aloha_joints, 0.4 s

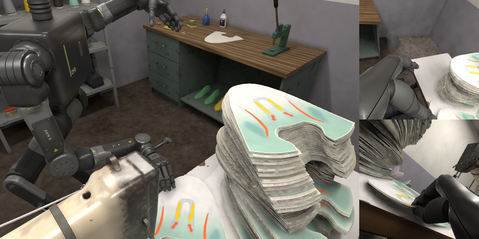R joints 4 4 -36 81 -83 -93 99, 424 -239 23, 43 -66 -61, 32 -52 79, 0, tips 13 42 124, 22 49 125, 3 51 127, -13 47 122, -27 49 110. L joints 109 46 -65 134 74 -93 143, 391 81 500, 36 -69 -62, -80 -57 17, 96, tips 15 12 123, 21 -106 124, 4 -106 125, -13 -107 122, -28 -104 102. Torso joints 329. Camera 470 -834 735, -3 82 -58, 100 4 1
[1.895, 0.810, -1.139, 2.334, 1.287, -1.615, 2.501, 1.00, 0.015, 0.012, 0.123, 0.021, -0.106, 0.124, 0.004, -0.106, 0.125, -0.013, -0.107, 0.122, -0.028, -0.104, 0.102, 0.078, 0.071, -0.632, 1.421, -1.453, -1.619, 1.723, 0.00, 0.013, 0.042, 0.124, 0.022, 0.049, 0.125, 0.003, 0.051, 0.127, -0.013, 0.047, 0.122, -0.027, 0.049, 0.110, 0.329]

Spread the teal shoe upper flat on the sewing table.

[1.895, 0.810, -1.139, 2.334, 1.287, -1.614, 2.501, 1.00, 0.015, 0.012, 0.123, 0.021, -0.106, 0.124, 0.004, -0.106, 0.125, -0.013, -0.107, 0.122, -0.028, -0.104, 0.102, 0.101, 0.035, -0.613, 1.383, -1.457, -1.659, 1.716, 0.00, 0.021, 0.082, 0.101, 0.018, 0.025, 0.113, 0.005, 0.036, 0.119, -0.012, 0.047, 0.122, -0.027, 0.050, 0.109, 0.329]
